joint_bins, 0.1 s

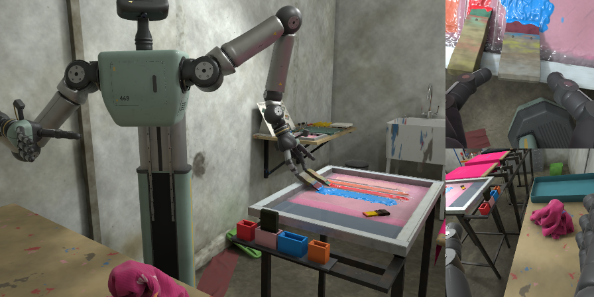R joints 11 38 5 121 -68 14 147, 492 -114 1159, 30 94 -17, 95 -32 -8, 126, tips 0 -75 145, 23 74 147, 0 74 147, -23 74 147. L joints 14 128 -129 139 41 -27 -151, 17 578 971, 19 43 -88, 90 -44 -2, 62, tips 0 40 145, 23 -103 129, 0 -39 147, -23 -101 131. Torso joints 816. Base. Camera 1366 466 1327, -97 -13 -20, -13 99 -2

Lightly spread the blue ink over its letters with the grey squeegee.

128 128 128 128 128 128 128 255 128 128 128 128 128 128 128 128 128 128 128 128 130 124 128 125 128 126 129 125 128 128 128 128 128 128 128 128 128 128 128 128 128 128 128 128
